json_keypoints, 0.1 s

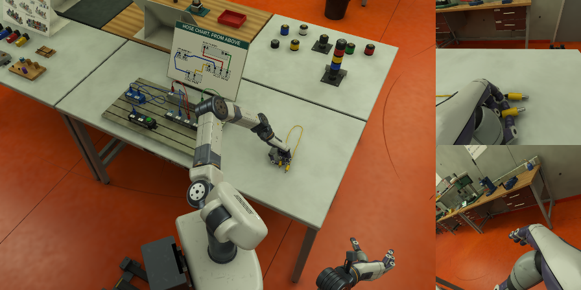R 520 -82 235, 58 72 -38, 76 -65 -6, 96, tips 15 -12 123, 21 106 124, 4 106 125, -13 107 122, -28 104 102. L 476 455 -3, -19 -48 -86, -93 37 0, 1, tips 18 -34 106, 19 -57 108, 7 -43 66, -10 -40 58, -21 -40 54. Base. Camera -63 -399 1400, 18 60 -78, 94 -33 -4
{"right": {"points": [449.6, -168.0, 280.8, 475.8, -44.5, 238.1, 563.8, -119.8, 231.7], "thumb": [14.9, -12.0, 123.1], "index": [21.1, 105.7, 124.2], "middle": [3.9, 106.3, 125.3], "ring": [-12.5, 106.7, 121.6], "little": [-28.2, 104.4, 102.2]}, "left": {"points": [499.1, 512.4, 99.5, 466.9, 459.0, -3.5, 486.0, 451.4, -3.5], "thumb": [18.4, -34.4, 105.9], "index": [18.5, -56.8, 107.6], "middle": [6.6, -43.2, 65.6], "ring": [-9.5, -40.1, 58.4], "little": [-21.1, -40.3, 53.8]}, "base": [0.0, 0.0, 0.000]}

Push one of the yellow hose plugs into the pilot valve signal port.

{"right": {"points": [449.7, -167.7, 280.8, 475.9, -44.2, 238.0, 563.8, -119.5, 231.6]}, "left": {"points": [496.2, 514.6, 116.9, 464.4, 461.5, 13.6, 483.0, 454.1, 13.7], "thumb": [19.9, -51.9, 96.3], "index": [22.0, -39.3, 97.0], "middle": [6.6, -44.2, 63.9], "ring": [-9.5, -41.2, 57.3], "little": [-21.1, -40.3, 51.9]}}
